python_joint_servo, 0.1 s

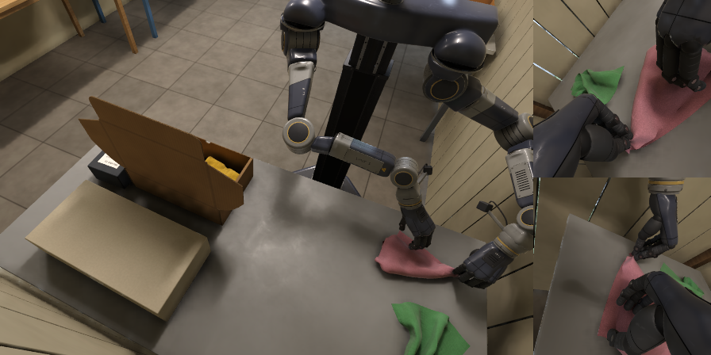R joints -28 62 -76 61 42 -55 29, 367 305 818, 0 0 -100, 46 89 0, 36, tips 15 21 124, 21 72 125, 4 73 125, -13 73 121, -28 75 110. L joints 94 65 -91 82 92 -59 -49, 433 451 820, 0 0 -100, -87 50 0, 0, tips 12 -42 124, 21 -50 126, 5 -49 127, -13 -47 122, -28 -49 109. Torso joints 549. Base. Camera 918 31 1642, -55 -21 -81, -40 91 4
right.servo_j([-0.484, 1.086, -1.320, 1.072, 0.726, -0.958, 0.513])
right.gripper.move(0.036)
right.move_thumb(0.015, 0.021, 0.124)
right.move_index(0.021, 0.072, 0.125)
right.move_middle(0.004, 0.073, 0.125)
right.move_ring(-0.013, 0.073, 0.121)
right.move_little(-0.028, 0.075, 0.110)
left.servo_j([1.633, 1.137, -1.584, 1.426, 1.614, -1.033, -0.859])
left.gripper.move(0.000)
left.move_thumb(0.012, -0.042, 0.124)
left.move_index(0.021, -0.050, 0.126)
left.move_middle(0.005, -0.049, 0.127)
left.move_ring(-0.013, -0.047, 0.122)
left.move_little(-0.028, -0.049, 0.109)
torso.move(0.549)
base.move(0.000, 0.000, 0.000)

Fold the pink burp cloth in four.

right.servo_j([-0.484, 1.085, -1.320, 1.068, 0.741, -0.948, 0.483])
right.move_index(0.021, 0.072, 0.126)
right.move_middle(0.004, 0.072, 0.125)
right.move_little(-0.028, 0.074, 0.110)
left.move_thumb(0.020, -0.079, 0.104)
left.move_index(0.019, -0.029, 0.116)
left.move_middle(0.005, -0.037, 0.120)
left.move_little(-0.028, -0.050, 0.109)
